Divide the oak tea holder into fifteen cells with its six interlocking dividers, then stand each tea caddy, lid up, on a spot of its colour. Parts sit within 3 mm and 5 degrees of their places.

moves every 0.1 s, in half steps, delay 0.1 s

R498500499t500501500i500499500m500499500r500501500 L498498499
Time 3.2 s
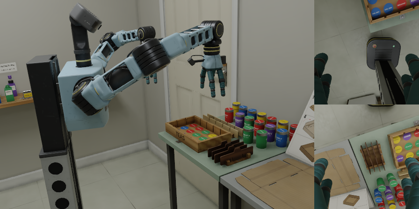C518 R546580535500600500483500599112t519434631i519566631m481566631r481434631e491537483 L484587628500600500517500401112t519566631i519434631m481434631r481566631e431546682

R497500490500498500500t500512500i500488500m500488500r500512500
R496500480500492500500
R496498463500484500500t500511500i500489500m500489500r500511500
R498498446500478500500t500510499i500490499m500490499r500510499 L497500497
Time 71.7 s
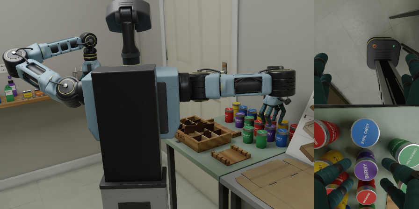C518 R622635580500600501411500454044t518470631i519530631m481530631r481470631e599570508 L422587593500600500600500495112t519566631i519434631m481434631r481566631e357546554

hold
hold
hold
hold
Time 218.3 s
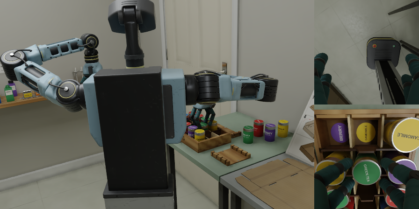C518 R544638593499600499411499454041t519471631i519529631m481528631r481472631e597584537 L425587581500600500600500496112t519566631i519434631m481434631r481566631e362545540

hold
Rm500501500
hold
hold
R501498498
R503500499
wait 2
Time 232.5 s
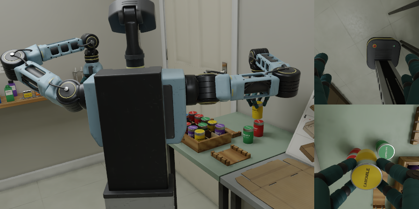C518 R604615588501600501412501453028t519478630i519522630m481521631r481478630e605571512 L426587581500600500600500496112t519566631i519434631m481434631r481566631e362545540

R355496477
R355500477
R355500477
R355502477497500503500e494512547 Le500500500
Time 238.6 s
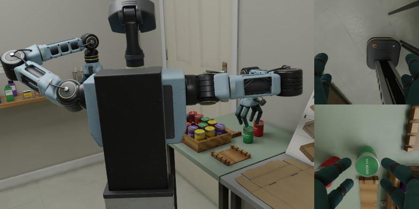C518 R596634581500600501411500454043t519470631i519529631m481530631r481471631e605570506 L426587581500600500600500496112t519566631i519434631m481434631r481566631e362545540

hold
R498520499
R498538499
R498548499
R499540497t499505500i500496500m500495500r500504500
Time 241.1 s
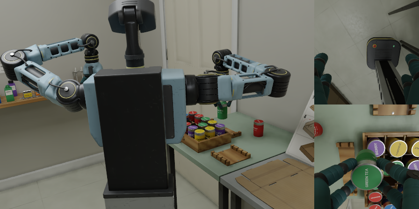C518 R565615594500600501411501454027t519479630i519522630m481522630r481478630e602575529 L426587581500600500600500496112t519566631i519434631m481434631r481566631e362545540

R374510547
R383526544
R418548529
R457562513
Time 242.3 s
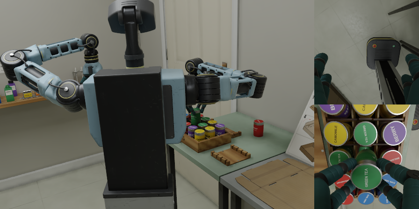C518 R538625605499600500411499454028t519478630i519522630m481522630r481477631e590582549 L425587581500600500600500496112t519566631i519434631m481434631r481566631e362546540

Ri501491497
hold
hold
R501522498501500498500
R501546498
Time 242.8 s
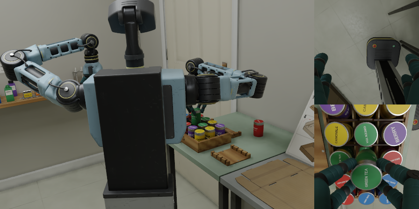C518 R538625605499600500411499454028t519478630i519522630m481522630r481477631e590582549 L425587581500600500600500496112t519566631i519434631m481434631r481566631e362546540

R501570498
R500578500
R501564498t499507498i501489497m501488496r501512496
R499542497t499506498i501491497m501491497r501510497
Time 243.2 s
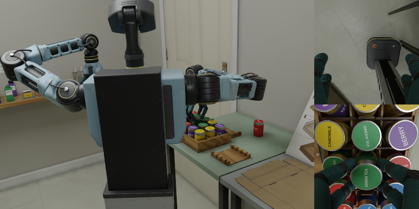C518 R538635605500600500411500454028t519478630i519522630m481522630r481477631e590586548 L425587581500600500600500496112t519566631i519434631m481434631r481566631e362546540

R501520498t500502499i500497499m500497499r500503499
Rt500499500i500501500m500501500r500499500
R501498498t500497500i500503500m500503500r500496500
R501492498t500499500i500501500m500501500r500499500
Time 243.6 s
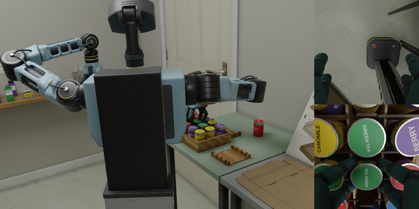C518 R538641605500600501411500453029t519477630i519523630m481523630r481477631e589588548 L425587581500600500600500496112t519566631i519434631m481434631r481566631e362545540

R501482498t500497500i500502500m500502500r500497500
R501476498t500495500i500505500m500505500r500496500
R499478497
R499488497i500504501
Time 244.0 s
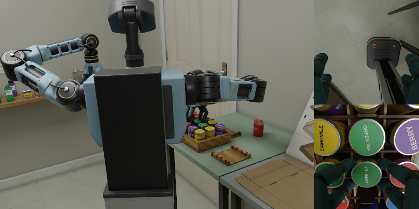C518 R538639605500600501411500454036t519474630i519526630m481526631r481474631e590587548 L425587581500600500600500496112t519566631i519434631m481434631r481566631e362546540

Rr500498501
Rt499499501
Rr500499500
R501496498m500501501
R505476498
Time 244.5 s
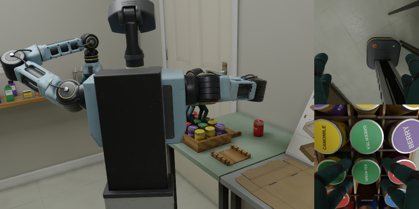C518 R538637605500600501411500454044t518470631i519530631m481529631r481470631e590587548 L425587581500600500600500496112t519566631i519434631m481434631r481566631e362546540

R516456497
R551456494
R588472490
R618488488
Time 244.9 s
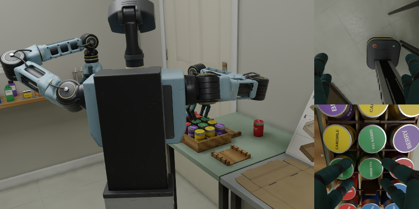C518 R543631605500600501411500453044t518470631i519530631m481530631r481470631e591585547 L425587581500600500600500496112t519566631i519434631m481434631r481566631e362546540

R630496486
R632498487
R630498486
R628500485
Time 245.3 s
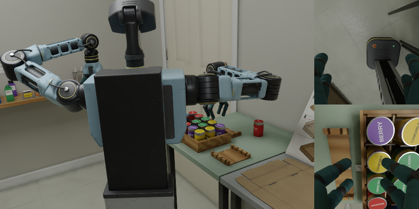C518 R565631603499600501412500453044t518470631i519530631m481530631r481470631e599581535 L426587581500600500600500496112t519566631i519434631m481434631r481566631e362546540

R627500487
R627502487
R627504487
R627506487
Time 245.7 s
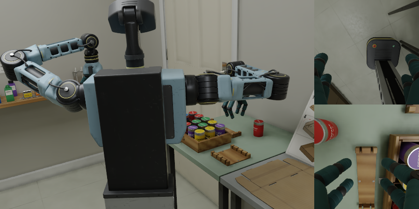C518 R587631601499600500412500453044t518470631i519530631m481530631r481470631e602578526 L425587581500600500600500496112t519566631i519434631m481434631r481566631e362546540

R625508486
R610512488
R586516490
R553514493
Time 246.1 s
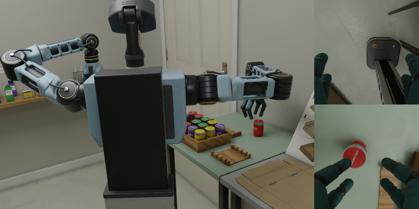C518 R608633598499600500412500453044t518470631i519530631m481530631r481470631e604577522 L426587581500600500600500496112t519566631i519434631m481434631r481566631e362546540

hold
hold
hold
hold
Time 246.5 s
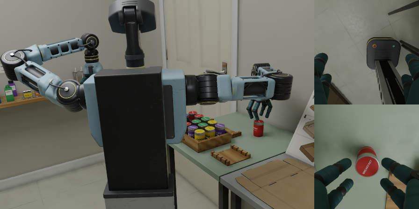C518 R613634598500600500412500453044t518470631i519530631m481530631r481470631e604577522 L426587581500600500600500496112t519566631i519434631m481434631r481566631e362546540

hold
R498498499
R496498501
hold
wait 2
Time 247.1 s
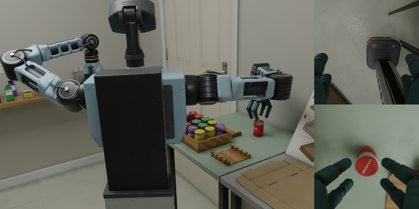C518 R613634598500600500411500454044t518470631i519530631m481530631r481470631e604577522 L426587581500600500600500496112t519566631i519434631m481434631r481566631e362545540

hold
R499518497
R499536497
R499546497
R499540497t500506500i500495500m500494500r500505500
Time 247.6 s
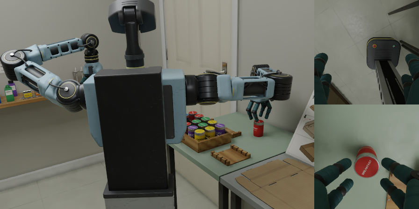C518 R613637598500600500411500453044t518470631i519530631m481530631r481470631e603578522 L426587581500600500600500496112t519566631i519434631m481434631r481566631e362546540

R499526497
R499514497502500501500t500506500i500495500m500494500
Rt500504500i500495500m500495500r500505500
Rt500504499i500495499m500495498r500504499
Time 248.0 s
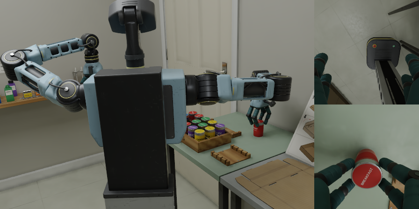C518 R613643598500600500412500453034t518475631i519526631m481525631r481474631e603579522 L426587581500600500600500496112t519566631i519434631m481434631r481566631e362546540

Rt500509497i500487496m500486496r500513497
Rt500514495i500480493m500479492r500520493
Rt500512496i500482494m500481494r500517495
R498494499t500508498i500488497m500487496r500511497
